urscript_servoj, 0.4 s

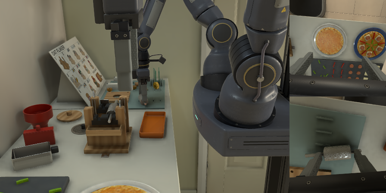R joints 9 33 -2 123 -43 27 16, 363 -256 884, -1 0 -100, -21 98 1, 72. L joints -4 -1 -30 89 -18 82 -25, 338 450 1180, 0 0 -100, 0 100 0, 110. Torso joints 577. Base. Camera 288 909 1304, 5 -94 -34, -100 -4 -4
servoj([0.1601, 0.5681, -0.0388, 2.1532, -0.7537, 0.4761, 0.2801]) # right
rq_move(88) # right
servoj([-0.0651, -0.0106, -0.5240, 1.5606, -0.3215, 1.4366, -0.4410]) # left
rq_move(0) # left
set_torso([0.577])
set_base([0.000, 0.000, 0.0000])

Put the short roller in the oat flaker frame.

servoj([0.1600, 0.5707, -0.0416, 2.1525, -0.7569, 0.4717, 0.2825]) # right
rq_move(139) # right
set_base([0.000, 0.000, -0.0001])
